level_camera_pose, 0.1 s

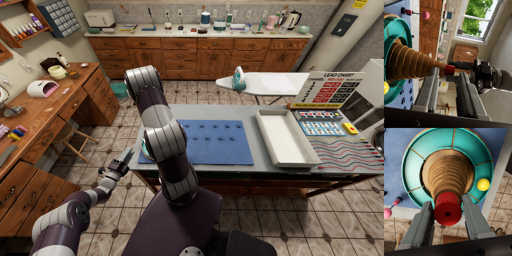R -215 634 504, 0 100 0, 31 0 -95, 42. L -336 657 350, 29 0 96, 0 -100 0, 28. Base. Head -69 52. Camera 851, 0 79 61, 100 0 0
R446658376500600500531500405042 L416664338529500596500400500028 B500500500 E500500

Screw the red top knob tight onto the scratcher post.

R446658376500600500556499417042 E501500
